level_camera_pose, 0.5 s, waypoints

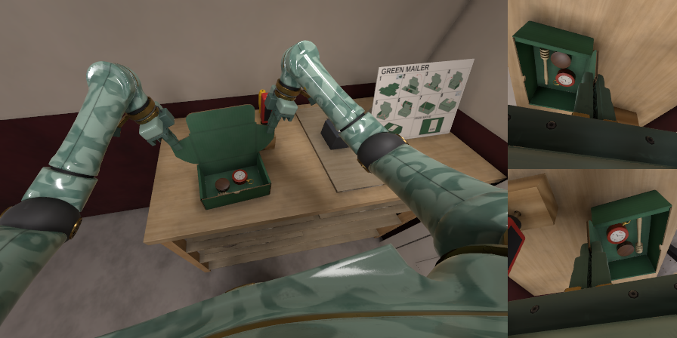R 53 394 463, -28 96 -7, 22 0 -97, 2. L -232 394 386, 27 96 8, -29 0 96, 2. Base. Head -15 53. Camera 573, 0 80 60, 100 0 0
R513599366472596493522500403002 L442598347527596508471500596002 B500500500 E500500

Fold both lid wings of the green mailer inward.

R512599354476596516444500417000 L449599337512596526410499544000
